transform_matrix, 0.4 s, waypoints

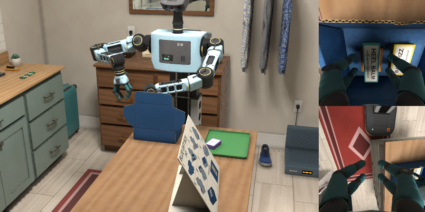R 338 -242 1019, -1 14 -99, -1 99 14, 26, tips 18 -21 131, 19 21 131, -19 21 131, -19 -22 131. L 479 -22 904, 0 1 -100, -7 100 1, 67, tips 19 42 131, 19 -42 131, -19 -42 131, -19 41 131. Base. Camera 2437 726 1842, -88 -31 -36, -33 94 -1
right matrix: -1.000 -0.006 -0.007 0.338 -0.007 0.990 0.139 -0.242 0.006 0.139 -0.990 1.019; gripper: 0.026; thumb: 0.018 -0.021 0.131; index: 0.019 0.021 0.131; middle: -0.019 0.021 0.131; ring: -0.019 -0.022 0.131
left matrix: -0.997 -0.073 -0.003 0.479 -0.073 0.997 0.006 -0.022 0.003 0.006 -1.000 0.904; gripper: 0.067; thumb: 0.019 0.042 0.131; index: 0.019 -0.042 0.131; middle: -0.019 -0.042 0.131; ring: -0.019 0.041 0.131
base: 0.000 0.000 0.000

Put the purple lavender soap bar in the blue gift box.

right matrix: -1.000 -0.008 0.000 0.338 -0.008 0.990 0.137 -0.243 -0.001 0.137 -0.991 1.019; gripper: 0.028; thumb: 0.019 -0.021 0.131; index: 0.019 0.022 0.131; middle: -0.019 0.022 0.131; ring: -0.019 -0.022 0.132
left matrix: -0.997 -0.072 0.002 0.478 -0.072 0.997 0.002 -0.022 -0.002 0.002 -1.000 0.908; gripper: 0.072; thumb: 0.019 0.044 0.131; index: 0.019 -0.044 0.131; middle: -0.019 -0.044 0.131; ring: -0.019 0.044 0.131
base: 0.000 0.000 0.001
